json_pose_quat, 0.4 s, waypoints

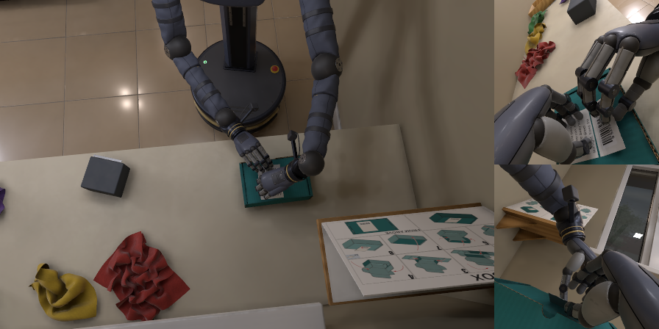R 634 189 104, 63 67 -39, 38 18 91, 18, tips 13 28 125, 21 60 125, 4 61 126, -12 64 121, -27 61 109. L 693 202 89, 0 0 -100, -40 92 0, 28, tips 17 -25 125, 21 -69 125, 4 -68 125, -13 -69 122, -28 -71 109. Base. Camera 937 151 1279, -24 -3 -97, -11 99 0
{"right": {"position": [0.634, 0.189, 0.104], "rotation": [0.161, 0.365, 0.751, 0.526], "gripper": 0.018, "thumb": [0.013, 0.028, 0.125], "index": [0.021, 0.060, 0.125], "middle": [0.004, 0.061, 0.126], "ring": [-0.012, 0.064, 0.121], "little": [-0.027, 0.061, 0.109]}, "left": {"position": [0.693, 0.202, 0.089], "rotation": [0.000, 0.206, -0.979, 0.000], "gripper": 0.028, "thumb": [0.017, -0.025, 0.125], "index": [0.021, -0.069, 0.125], "middle": [0.004, -0.068, 0.125], "ring": [-0.013, -0.069, 0.122], "little": [-0.028, -0.071, 0.109]}, "base": [0.000, 0.000, 0.000]}

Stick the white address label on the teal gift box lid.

{"right": {"position": [0.617, 0.184, 0.105], "rotation": [0.159, 0.365, 0.750, 0.527], "gripper": 0.016, "thumb": [0.016, 0.031, 0.124], "index": [0.021, 0.062, 0.125], "middle": [0.004, 0.063, 0.126], "ring": [-0.012, 0.062, 0.122], "little": [-0.027, 0.065, 0.109]}, "left": {"position": [0.694, 0.204, 0.077], "rotation": [0.000, 0.206, -0.979, 0.001], "gripper": 0.018, "thumb": [0.015, -0.031, 0.123], "index": [0.021, -0.064, 0.125], "middle": [0.004, -0.066, 0.125]}, "base": [0.000, 0.000, -0.001]}
